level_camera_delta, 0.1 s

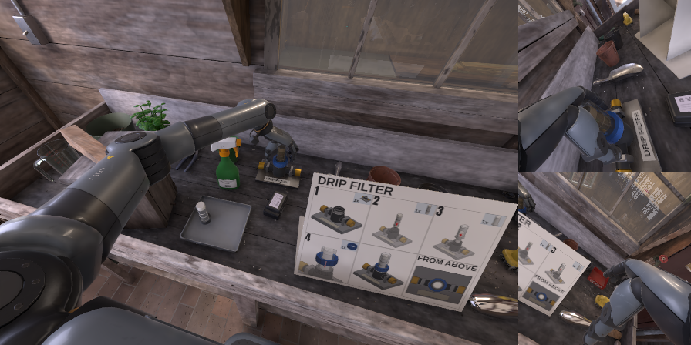R 553 268 85, 0 100 0, 28 0 96, 96, tips 17 -13 122, 29 106 123, 6 107 125, -18 107 121. L 78 537 574, 1 100 1, -99 1 -11, 72, tips 17 -2 123, 28 -90 125, 6 -91 125, -17 -91 121. Base. Head 16 47. Camera 629, 0 73 68, 100 0 0

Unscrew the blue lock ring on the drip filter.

R500500500 L500500500500500500492t500493500i499506500m500506500r500505500 B500500500
